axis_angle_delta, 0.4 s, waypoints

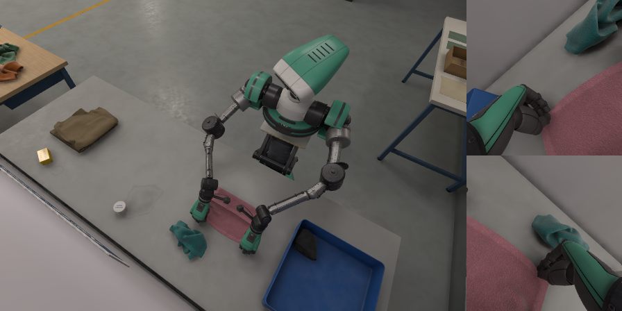R 671 -145 18, -10 1 -99, 99 -1 -10, 0, tips 15 42 125, 22 50 126, 4 48 126, -13 47 122, -27 49 110. L 676 87 15, -9 0 -100, -100 2 9, 0, tips 16 -43 122, 21 -58 125, 4 -57 124, -12 -53 122, -27 -56 109. Base. Camera 987 130 1161, -52 -24 -82, -49 87 5

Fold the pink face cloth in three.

right position: 0.0 0.0 0.2; rotation: 0.19 0.98 0.01 0.5; thumb: 0.2 1.9 -0.7; index: -0.2 -1.2 -0.5; middle: 0.0 -0.4 -0.2; ring: 0.0 0.1 0.0; little: 0.0 0.1 0.0
left position: 0.0 0.0 -0.1; thumb: 0.0 -0.5 -0.2; index: -0.1 0.5 -0.2; middle: 0.0 0.2 -0.1; ring: 0.0 0.0 0.0; little: 0.0 -0.1 0.0
base: 0.0 0.0 0.0
